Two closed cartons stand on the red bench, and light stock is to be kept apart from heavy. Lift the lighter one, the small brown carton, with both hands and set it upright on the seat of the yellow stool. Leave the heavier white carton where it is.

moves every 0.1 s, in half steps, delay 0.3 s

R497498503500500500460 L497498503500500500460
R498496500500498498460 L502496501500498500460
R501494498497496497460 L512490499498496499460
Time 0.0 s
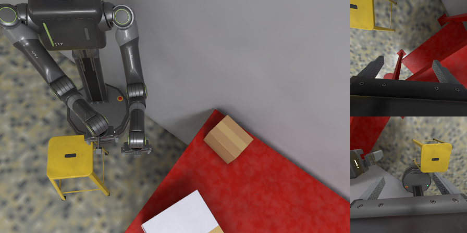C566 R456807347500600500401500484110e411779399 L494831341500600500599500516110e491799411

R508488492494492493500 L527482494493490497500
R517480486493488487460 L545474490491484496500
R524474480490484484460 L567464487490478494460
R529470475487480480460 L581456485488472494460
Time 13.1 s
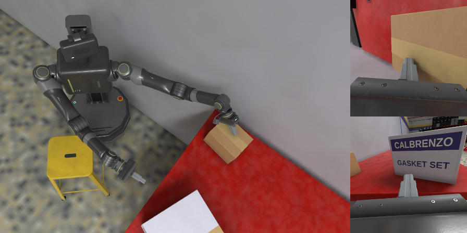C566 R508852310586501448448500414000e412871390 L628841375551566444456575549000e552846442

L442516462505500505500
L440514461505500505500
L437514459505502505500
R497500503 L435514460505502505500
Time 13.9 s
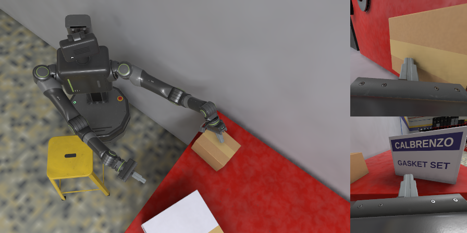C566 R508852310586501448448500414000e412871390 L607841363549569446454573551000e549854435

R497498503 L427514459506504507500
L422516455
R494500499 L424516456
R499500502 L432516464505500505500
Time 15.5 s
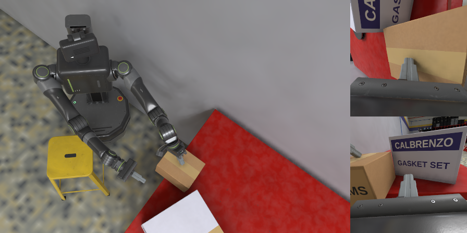C566 R507852310585501448448500415000e412871390 L552841331544575450451567556000e520857403

hold
L492516492
R496500501
L494516493
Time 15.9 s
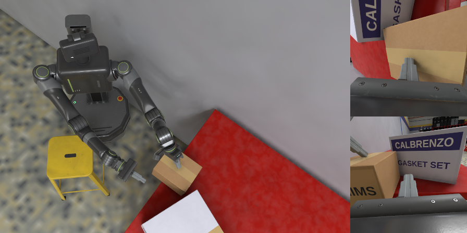C566 R508852310586501448448500414000e412871390 L549841327543575450450566557000e517855400

R499498502
L493514496
R496500501 L490516500
L486516503
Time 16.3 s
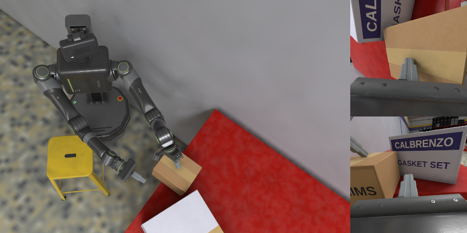C566 R508852310585501448448500415000e412871390 L549841327543575450450566557000e517855400

L485516508
L487516505
hold
L494518499
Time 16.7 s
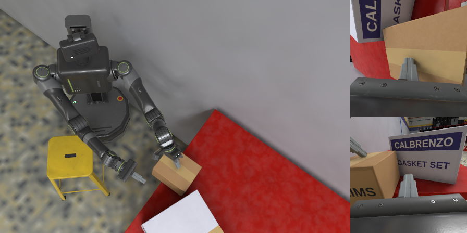C566 R508852310585501448448500415000e412871390 L548841328544575450451566556000e517856400

R497500503
hold
L496514499
R497498503 L498504499
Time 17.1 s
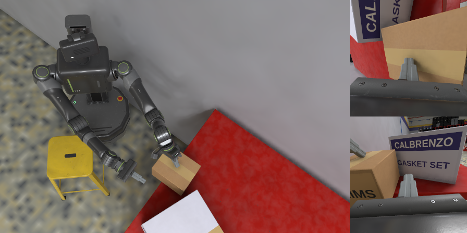C566 R508852310585501448448500415000e412871390 L547841328544575450451567556000e517857400

R497496503500500502500 L500490498503504505500
L501468498502508508500
R497494505499500502500 L504452501499512513500
L509456504496516517500
R497494507498500500500 L515474505493520522500
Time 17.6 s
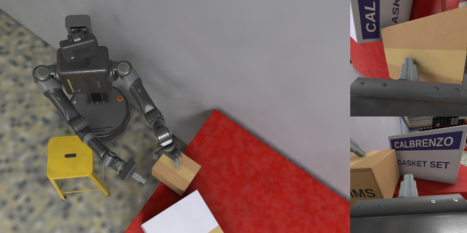C566 R508852310586502448448500414000e412871390 L548840328542576451450565558000e517855400

L519488504491522525500
R497496505499500502500 L519494504487522524500
L516494507485520524500
R495496505 L517496510484518526500
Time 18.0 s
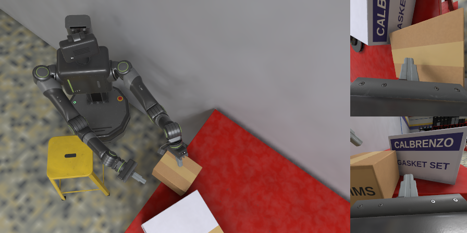C566 R508852309586502448448499414000e412869390 L550832328525579445450560562000e520844403

L517496510481516525500
R496496507498500499500 L519498512481516525500
L519500512479514525500
L518500514477512524500
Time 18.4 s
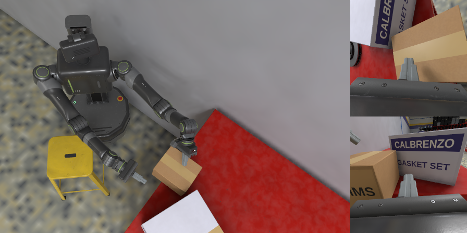C566 R508851309586503448448498414000e412868390 L555832328500576434448556564000e528841410

L516500515477512524500
L516500515477510526500
R495498505500500498500 L516500517478510528500
L515500519480508527500
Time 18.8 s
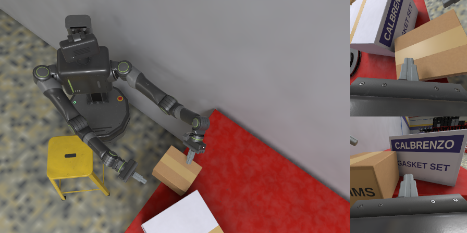C566 R509851309586502448448497414000e412869390 L560832331480562424444556561000e536843418

L515502519479506525500
R494498508500500498500 L517504521477506526500
L520506522476504528500
R496500509500500498500 L520510524478504528500
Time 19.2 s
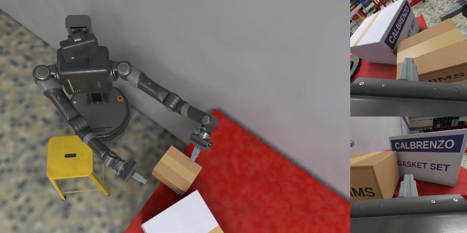C566 R509851309586501448448497414000e412868390 L564832334463543418437553556000e542847424

R496500509 L521520528479504523500
R498502509500498498500 L515534529478504520500
R500504510501498496500 L504552528481504515500
R503508512 L493562524486504511500
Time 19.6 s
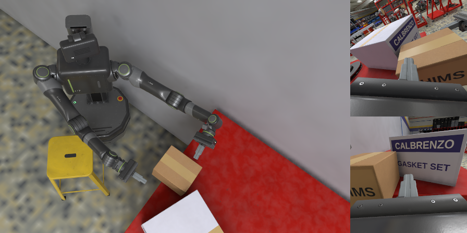C566 R509851310586500448448498414000e412870390 L570834338453520414428548550000e547855431

R507510513 L486562518490506509500
R507506513 L482550512491506506500
R503502512 L485534508495504503500
R500500510502502500500 L491518504497502503500
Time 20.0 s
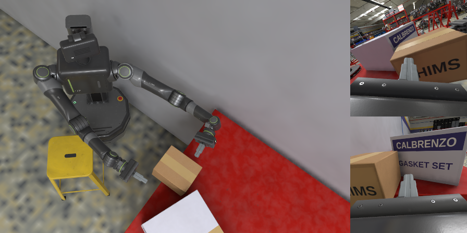C566 R510853310586499449449499414000e413870390 L572845343450502414423546546000e551868441

L493504504
R494498508500500500500
hold
hold
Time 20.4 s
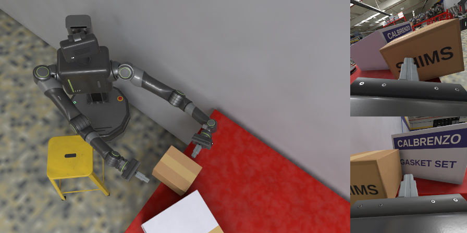C566 R512855311586499449449500414000e414869391 L570854345447496415423545546000e551875444

hold
hold
L495496503
L493494506
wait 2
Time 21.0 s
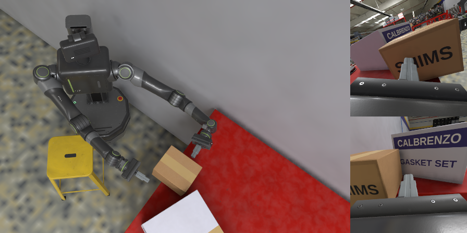C566 R512855311586499449449500414000e414870391 L570854345447496415423545546000e551875444

hold
R495496505 L489498498
L483498496
R496498507 L475498491500498500500
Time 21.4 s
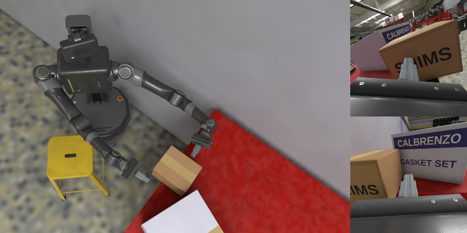C566 R512855311586499449449500414000e414870391 L569853345447496415423545546000e551875445

R496500509 L468498485
R498500509 L462498480
R497500507500502500500 L458500479500498500500
L456500479
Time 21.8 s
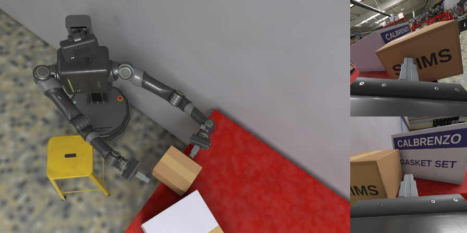C566 R512855311586499448448500414000e414869391 L567853343448496415423545545000e551877445

R496498509 L456500477498498500500
R496500507 L458500477
R497500507 L463500482500498500500
L471500488
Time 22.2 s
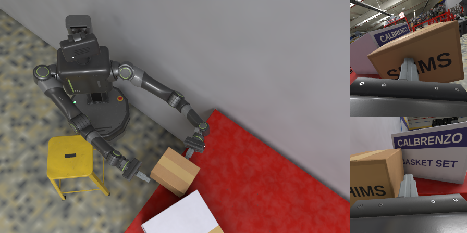C566 R513855312585499448448500415000e415868392 L558854339449496414422544544000e550881444

L473500490
R506498519 L477500491
hold
hold
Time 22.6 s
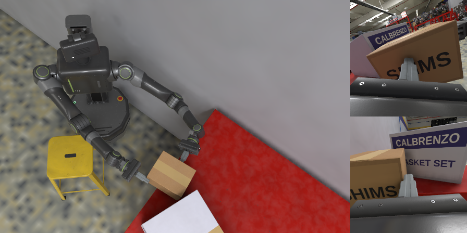C566 R512855310585499447447500415000e415868391 L553854335451495413421545542000e549884444

R509494521 L480494492
R509488521 L480490492
R509476521 L478478495
R510464524 L479466499
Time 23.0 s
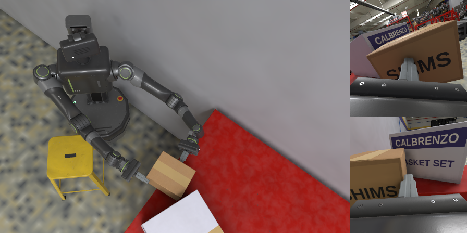C566 R512855310585499447447500415000e414868391 L553854335452495413421545541000e549884444

R508458527500496500500 L480456501
R506462527 L479458499
R508470525 L483468496
R507480523 L482476494
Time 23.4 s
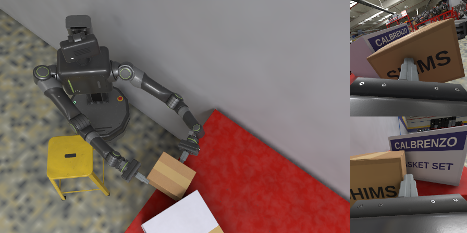C566 R512852309584500446446500416000e414866391 L552851334452497413421544542000e549882443

hold
L483486496
hold
hold
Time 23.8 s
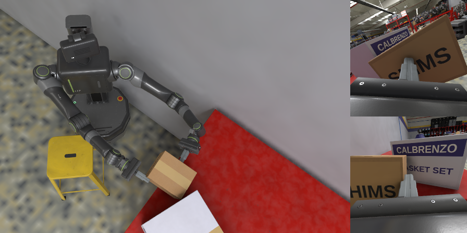C566 R512847310585500447447500415000e415863391 L552847334451497413421544542000e549880442

R507496523 L483492498
R506500525 L483496498
R506506527 L484500500
R504512528 L482506502
R505518530 L481510505
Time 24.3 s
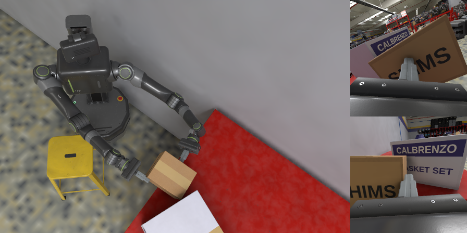C566 R512847310584500446446500416000e415863391 L552847334451497413421545542000e549880442

R505522530 L482514502499504504500
R507520531502494501500 L489514498498504511500
R508516533503490503500 L494514493500504516500
R510508535503486505500 L499506488503502520500
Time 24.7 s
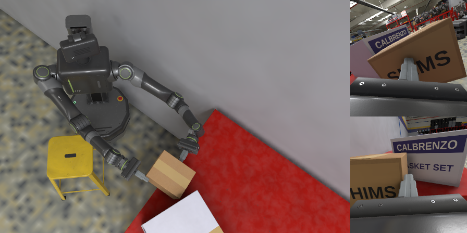C566 R511851312584499446446500416000e414869391 L551850335451496413421544542000e549882444

R510500533505486505500 L501500485505500521500
R512498532505486503500 L501498485509500521500
R514498532507486503500 L502498483511500520500
R515498531507486503500 L502498481511500520500
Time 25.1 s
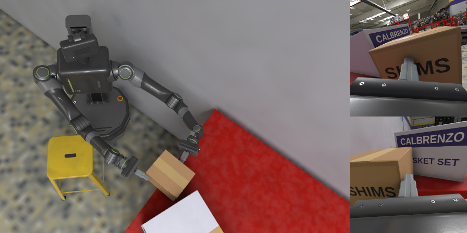C566 R512855315587503451451500413000e414874392 L553854334452492413416534543000e549884444

R515498531507486503500 L500498482512500518500
R515498531507486503500 L498498484514500517500
R515498531508486500500 L498498482514500515500
R515498529506486501500 L496498484511502512500
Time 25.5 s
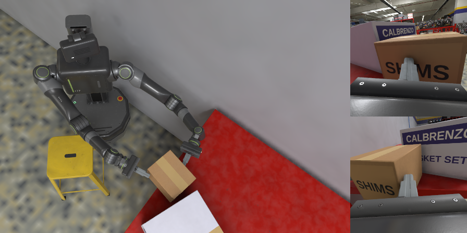C566 R513855318590507458457503410000e413872391 L557854331455493411412518543000e547883440

R515498529504488499500 L492496485508502506500
R515498527504490499500 L491496488505502503500
R514498525504492499500 L488496493502502501500
R511498522502494500500
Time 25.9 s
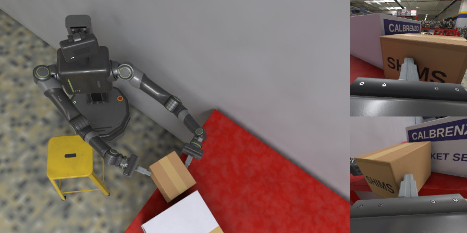C566 R515855321593509465464507407000e413870391 L559854328457496410410505543000e546881437

hold
L484496500
hold
hold
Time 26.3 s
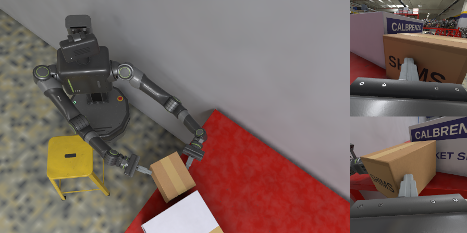C566 R515855322594509468467509406000e413868391 L560854327458498409409504541000e546880435

R504498516
R499498513 L486496501
R489498507 L491496504
R477498499 L495496505
R466496487498502499500 L503496505500502500500
R459496475496508499500 L513494505500500502500
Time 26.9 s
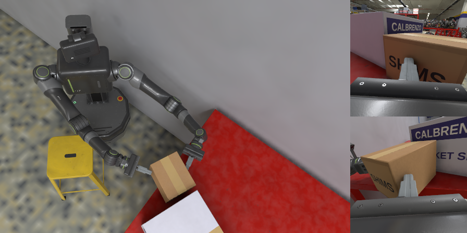C566 R515855322594509468467509406000e413869390 L560854327458498409409504542000e546880435

R468494466493516497500 L520492497502496501500
R482490465489524496500 L522492489504494501500
R492492473489526496500 L517492486505494503500
R498494482491522496500 L509494488505494503500
